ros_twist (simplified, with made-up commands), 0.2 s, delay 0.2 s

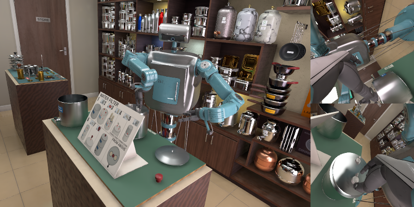R 441 -21 217, 0 1 -100, -65 -76 -1, 21, tips 15 22 125, 15 73 125, 7 44 74. L 392 239 195, 14 -92 -37, 99 14 3, 71, tips 16 12 123, 15 -105 124, 6 -44 74. Base. Camera 1392 563 632, -84 -42 -34, -47 88 7

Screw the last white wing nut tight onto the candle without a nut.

right_twist: {linear: {x: 0.004, y: 0.004, z: -0.012}, angular: {x: -0.02, y: -0.01, z: 2.21}}
right_gripper: {position: 0.020}
right_thumb: {thumb_x: 0.000, thumb_y: 0.000, thumb_z: 0.000}
right_index: {index_x: 0.000, index_y: 0.000, index_z: 0.000}
right_middle: {middle_x: 0.000, middle_y: 0.000, middle_z: 0.000}
left_twist: {linear: {x: 0.000, y: 0.000, z: 0.000}, angular: {x: 0.00, y: 0.00, z: 0.00}}
left_gripper: {position: 0.071}
left_thumb: {thumb_x: 0.000, thumb_y: 0.000, thumb_z: 0.000}
left_index: {index_x: 0.000, index_y: 0.000, index_z: 0.000}
left_middle: {middle_x: 0.000, middle_y: 0.000, middle_z: 0.000}
cmd_vel: {linear: {x: 0.000, y: 0.000}, angular: {z: 0.00}}
